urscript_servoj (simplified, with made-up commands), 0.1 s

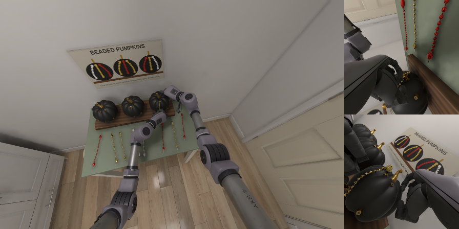R joints 48 -9 29 -115 37 79, 745 38 962, 51 25 -82, 40 77 49, 12, tips 15 28 108, 23 66 109, 5 44 74, -11 40 66, -27 38 59. L joints 12 -3 80 -136 36 50, 634 89 915, 89 19 -41, -18 98 7, 10, tips 15 -28 109, 22 -62 107, 5 -44 74, -11 -41 66, -27 -37 59. Torso joints 575. Base. Head 0 60. Camera 227 0 1592, 50 0 -87, 0 -100 0
right: servoj([0.8401, -0.1609, 0.5073, -2.0132, 0.6430, 1.3871])
right: rq_move(224)
right: set_thumb([0.015, 0.028, 0.108])
right: set_index([0.023, 0.066, 0.109])
right: set_middle([0.005, 0.044, 0.074])
right: set_ring([-0.011, 0.040, 0.066])
right: set_little([-0.027, 0.038, 0.059])
left: servoj([0.2072, -0.0609, 1.4026, -2.3788, 0.6236, 0.8729])
left: rq_move(230)
left: set_thumb([0.015, -0.028, 0.109])
left: set_index([0.022, -0.062, 0.107])
left: set_middle([0.005, -0.044, 0.074])
left: set_ring([-0.011, -0.041, 0.066])
left: set_little([-0.027, -0.037, 0.059])
set_torso([0.575])
set_base([0.000, 0.000, 0.0000])
set_head([0.0016, 1.0461])

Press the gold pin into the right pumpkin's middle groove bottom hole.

right: servoj([0.8369, -0.1621, 0.5024, -2.0158, 0.6415, 1.3832])
right: set_index([0.023, 0.065, 0.110])
right: set_middle([0.005, 0.044, 0.073])
left: servoj([0.2272, -0.0568, 1.3655, -2.3624, 0.6081, 0.8529])
left: rq_move(226)
left: set_thumb([0.015, -0.029, 0.109])
left: set_index([0.022, -0.065, 0.110])
left: set_ring([-0.012, -0.040, 0.066])
left: set_little([-0.027, -0.038, 0.059])
set_base([0.000, 0.000, 0.0005])
